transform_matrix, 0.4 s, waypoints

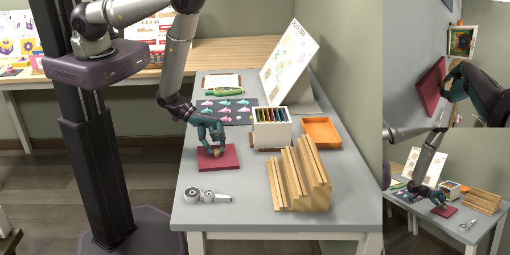R 456 83 33, 60 -46 -66, 61 79 0, 9, tips 15 29 124, 15 61 126, 7 44 67, -10 40 59, -21 39 54. Base. Camera 981 -693 669, -54 67 -50, 81 59 -8
matrix: -0.518 0.612 0.597 0.456 0.405 0.790 -0.459 0.083 -0.753 0.004 -0.658 0.033; gripper: 0.009; thumb: 0.015 0.029 0.124; index: 0.015 0.061 0.126; middle: 0.007 0.044 0.067; ring: -0.010 0.040 0.059; little: -0.021 0.039 0.054
base: 0.000 0.000 0.000

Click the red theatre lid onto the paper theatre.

matrix: -0.518 0.613 0.597 0.456 0.405 0.790 -0.460 0.083 -0.753 0.003 -0.658 0.078; gripper: 0.000; thumb: 0.016 0.038 0.122; index: 0.016 0.053 0.123; middle: 0.007 0.044 0.063; ring: -0.010 0.040 0.058; little: -0.021 0.040 0.052
